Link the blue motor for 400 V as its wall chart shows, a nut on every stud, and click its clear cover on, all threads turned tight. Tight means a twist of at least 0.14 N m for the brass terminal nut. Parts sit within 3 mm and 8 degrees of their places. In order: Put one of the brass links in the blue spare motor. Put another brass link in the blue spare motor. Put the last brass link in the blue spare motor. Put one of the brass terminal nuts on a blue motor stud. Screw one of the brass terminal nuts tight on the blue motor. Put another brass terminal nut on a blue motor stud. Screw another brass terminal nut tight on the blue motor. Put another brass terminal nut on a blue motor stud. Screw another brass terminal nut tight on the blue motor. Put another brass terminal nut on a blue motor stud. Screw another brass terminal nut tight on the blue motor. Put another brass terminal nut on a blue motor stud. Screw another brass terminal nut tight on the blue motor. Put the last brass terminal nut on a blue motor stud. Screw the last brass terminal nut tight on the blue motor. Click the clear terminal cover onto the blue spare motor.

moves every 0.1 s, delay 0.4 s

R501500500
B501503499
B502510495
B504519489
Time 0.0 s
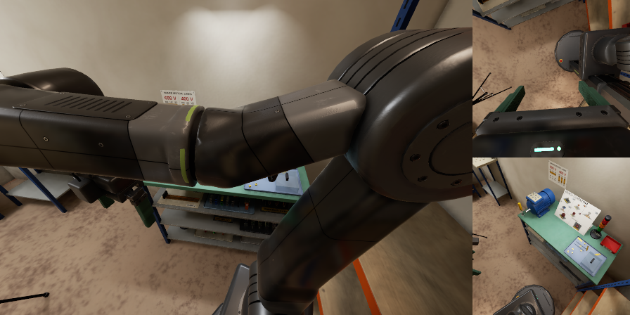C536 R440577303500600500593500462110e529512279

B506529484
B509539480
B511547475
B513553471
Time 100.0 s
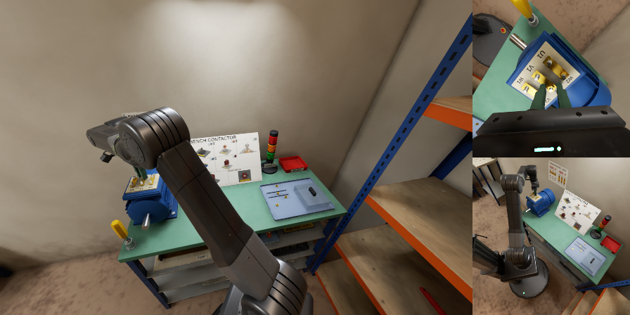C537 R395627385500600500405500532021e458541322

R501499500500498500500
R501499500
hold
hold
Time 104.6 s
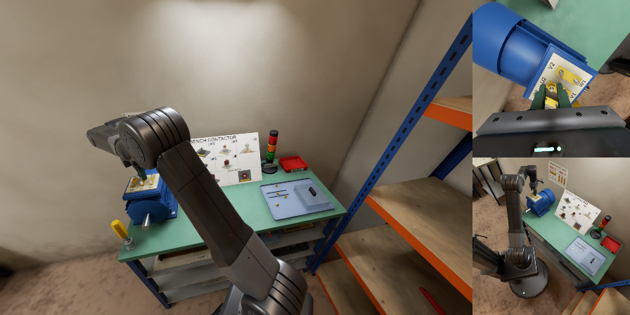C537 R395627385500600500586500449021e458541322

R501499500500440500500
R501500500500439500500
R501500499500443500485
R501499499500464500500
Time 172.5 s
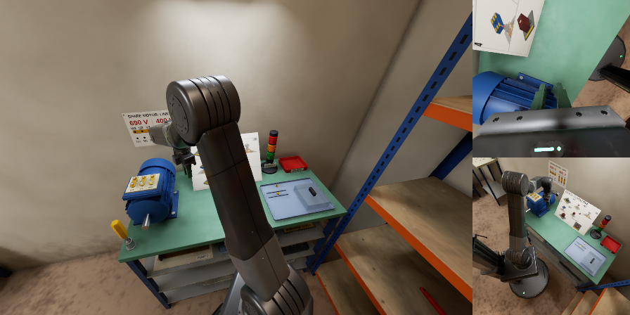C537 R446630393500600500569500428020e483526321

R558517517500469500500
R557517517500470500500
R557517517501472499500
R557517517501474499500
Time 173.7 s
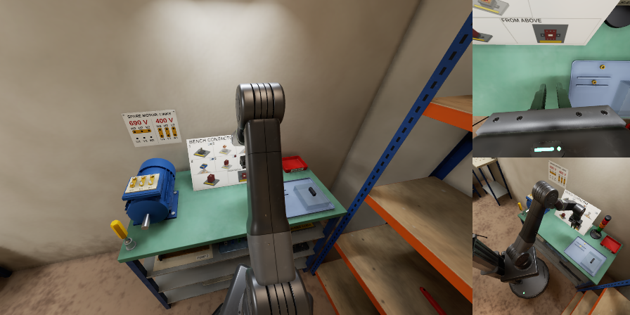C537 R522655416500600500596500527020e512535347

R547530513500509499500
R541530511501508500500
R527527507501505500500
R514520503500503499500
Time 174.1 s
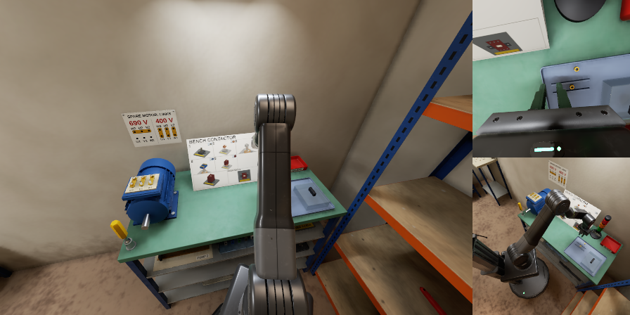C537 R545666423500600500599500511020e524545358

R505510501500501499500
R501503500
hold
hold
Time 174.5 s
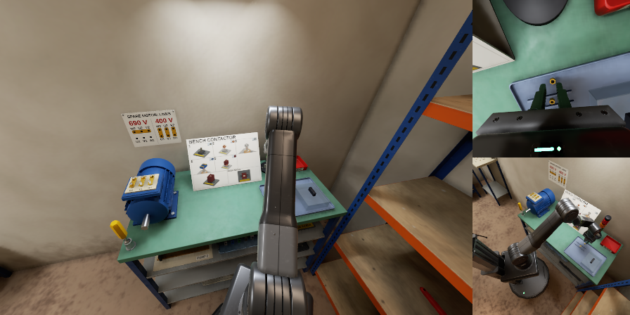C537 R557677427500600500600500503020e531553364

R500499499
hold
hold
R499499499
hold
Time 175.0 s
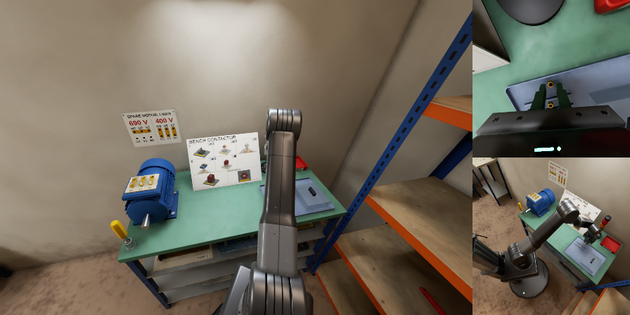C537 R558679427500600500600500503020e532555366

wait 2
R500503499
R500508499
R500510499
R500508499
R500505499
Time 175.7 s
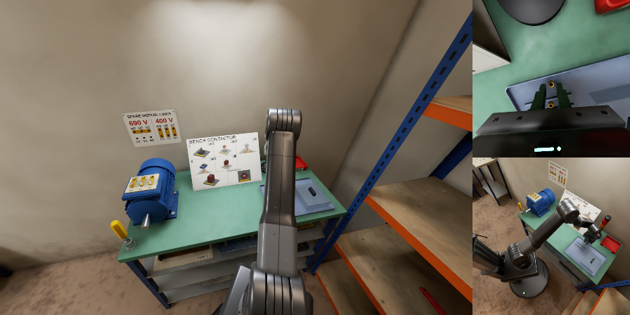C537 R557679427500600500600500503020e532556366

hold
R500500499
R500499499500500500479
hold
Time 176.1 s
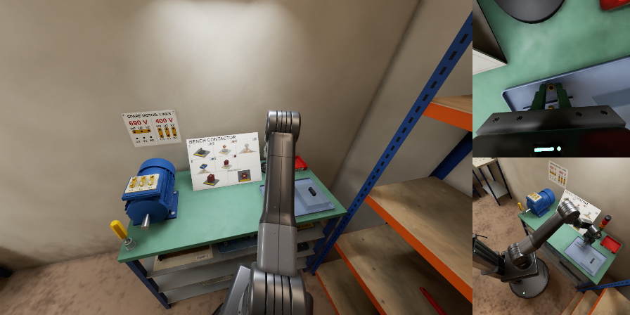C537 R557683427500600500600500503020e532558367

hold
hold
hold
hold
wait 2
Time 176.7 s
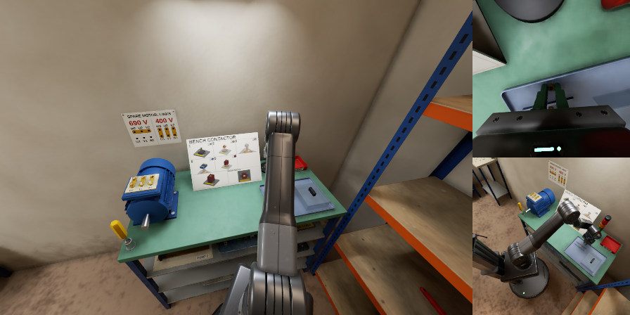C537 R557683427500600500600500503012e532558367

R500487499
R499474499501499500500
R491460496501492500500
R481453492500485500500
R465454488499476500500
R453461484499469500500
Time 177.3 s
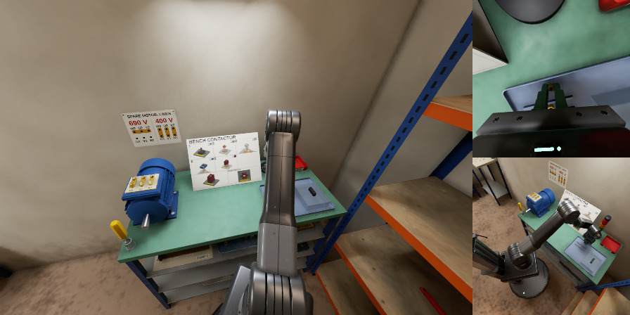C537 R557678427500600500600500503012e531555365

R446468483500465500500
R444471481500462501500
R443473481499460501500
R442475481500459500500
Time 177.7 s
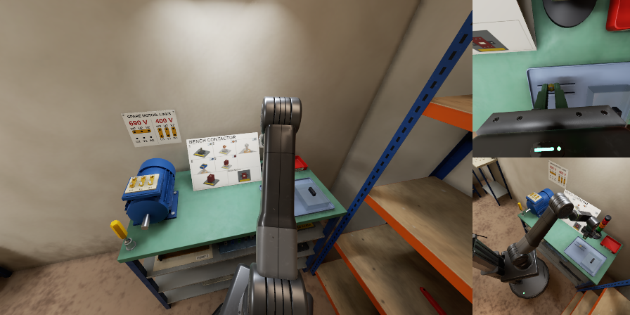C537 R544660423500600500593500536012e523541354

R442476481500457500500
R442477480500456501500
R442478480499455501500
R441479480500455500500
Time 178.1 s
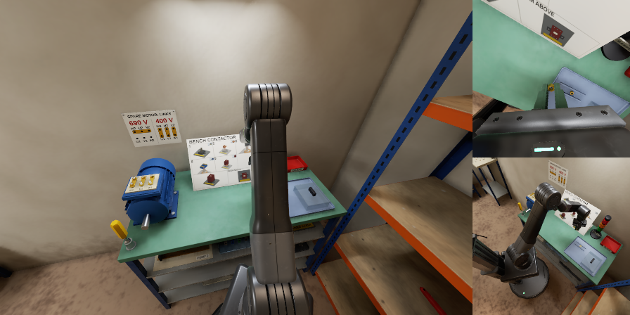C537 R519648415500600500558500582012e511532342

R440480480500454500500
R440481480500453501500
R441482480499453501500
R441481480500454501500
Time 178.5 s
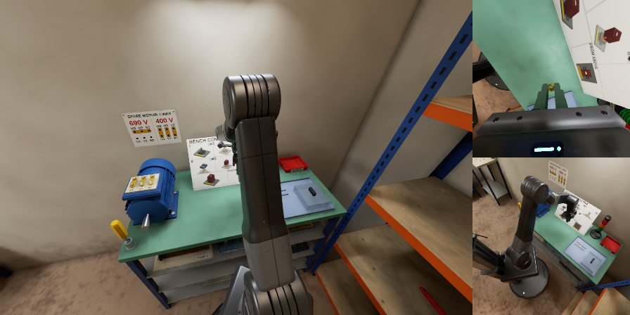C537 R494639407501600500495500600012e502526332

R441482480500455501500
R441483480500455500500
R440484480500455500500
R439485480500456501500
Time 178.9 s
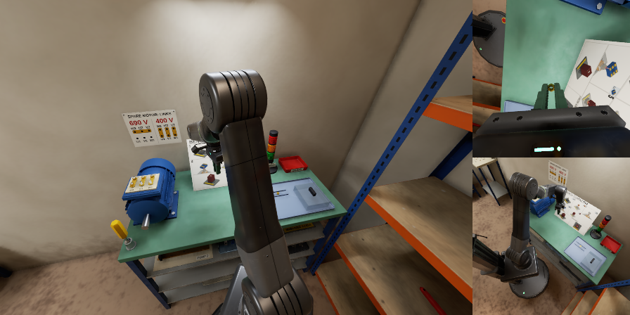C537 R468631399500600500432500573012e493524324

R440486480499458501500
R440487480499460501500
R440488480500462501500
R440490480500463501500
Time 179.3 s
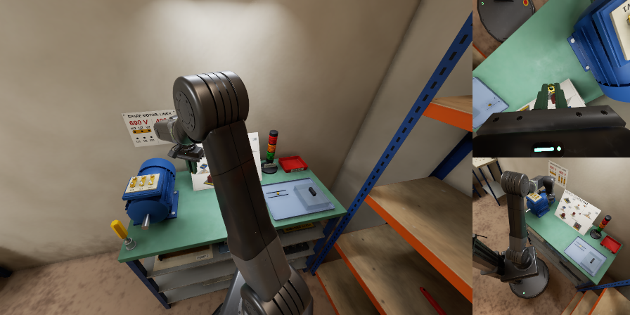C537 R442624390501600500401501515012e484525319

R442492481500466500500
R447496482500471500500
R461502487500479501500
R476506492500486501500
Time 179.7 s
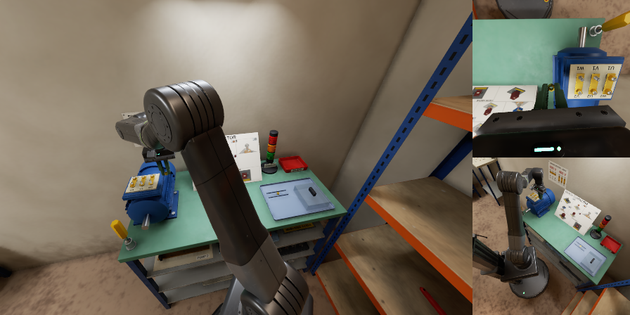C536 R416619382500600500409500458012e473529316

R489505496500493501500
hold
hold
hold
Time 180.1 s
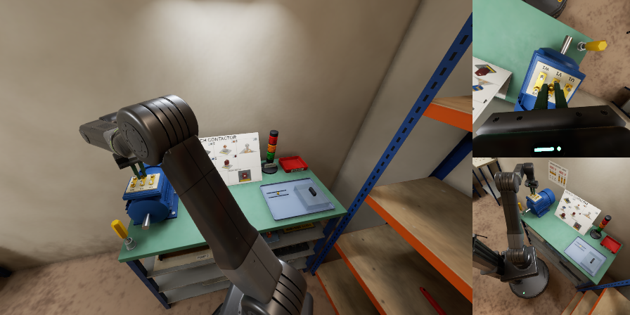C536 R399619377501600500427501432012e465534316

hold
hold
R502500500
R502500501
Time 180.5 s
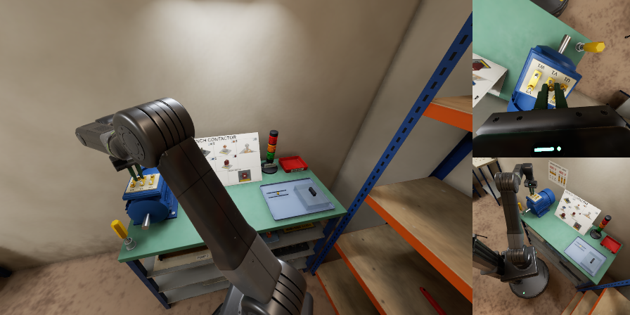C536 R397620376500600500430500429012e463535316

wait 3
R501505499
R502510499
R502513500
R501512500500504500500
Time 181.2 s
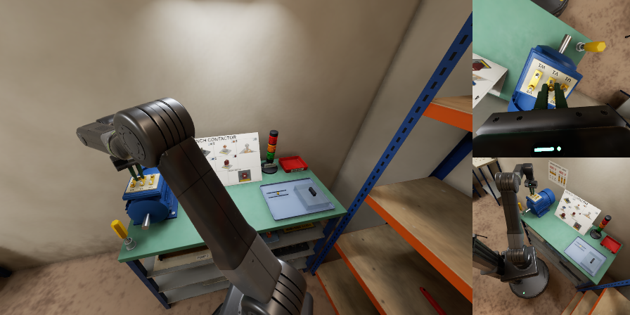C537 R397620376500600500430500429012e463535316

R501508500500525500500
R501502500500547500500
R501501500500558500500
R501501500500560500500
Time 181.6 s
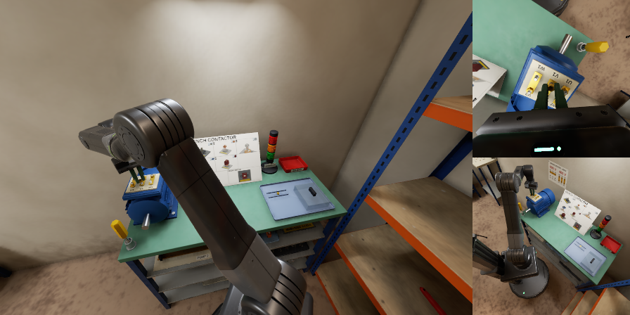C536 R397625376500600500429500429012e461536316

R501501500500560500500
R501501500500561500500
R501500500500561500500
R501500500500560500500
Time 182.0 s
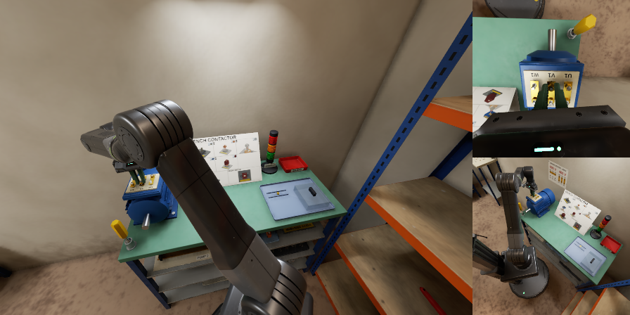C536 R397626376500600500401500489012e461536317

R501500500500560500500
R502500500500560500500
R502500500500560500500
R502500500500560500500
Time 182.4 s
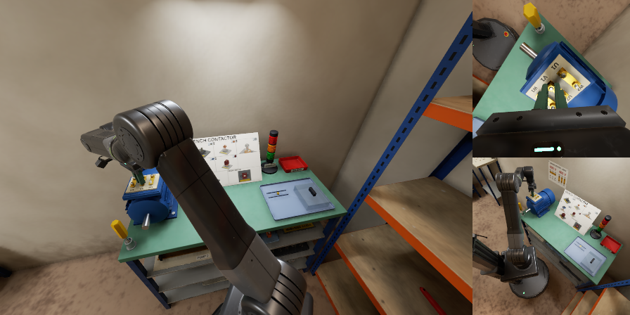C536 R397626376500600500429500571012e461536317

R501500500500560500500
R501500499500560500500
R501500499500560500500
R501500499500560500500
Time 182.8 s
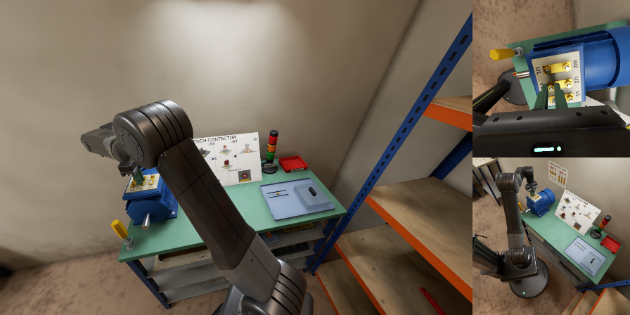C536 R397626376500600500510500599012e461536317

R501500500500560500500
R501500500500560500500
R501500500500560500500
R501500499500560500500
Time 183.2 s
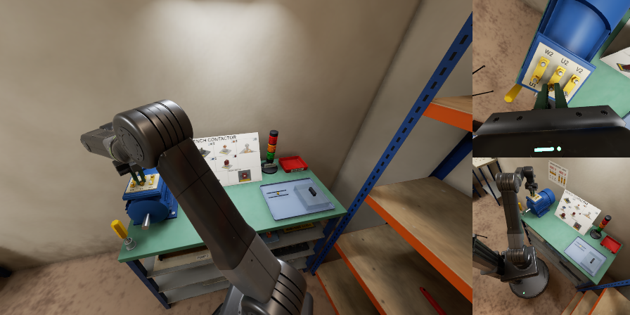C537 R397626376500600500584500555012e461536316

R501500499500560500500
R501500499500560500500
R501500500500560500500
R501500500500560500500
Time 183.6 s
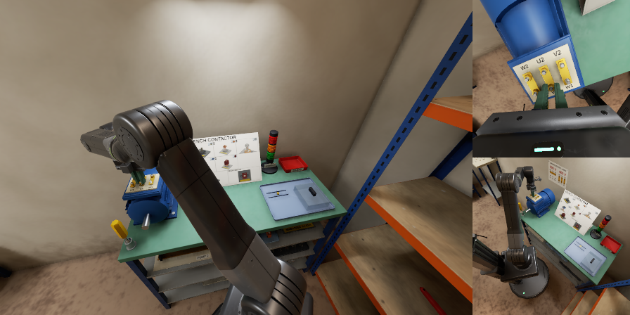C536 R397626376500600500595500470012e461536317

R501500500500560500500
R501500500500556500500
R501500499500536500500
hold
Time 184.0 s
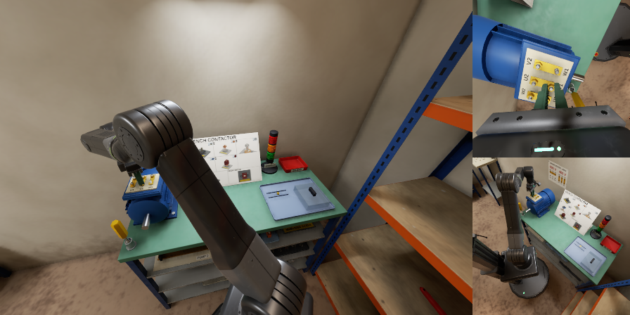C536 R397626376500600500537500407012e461536317

R501500500500502500500
hold
R501500500500500500510
R501500500500500500509
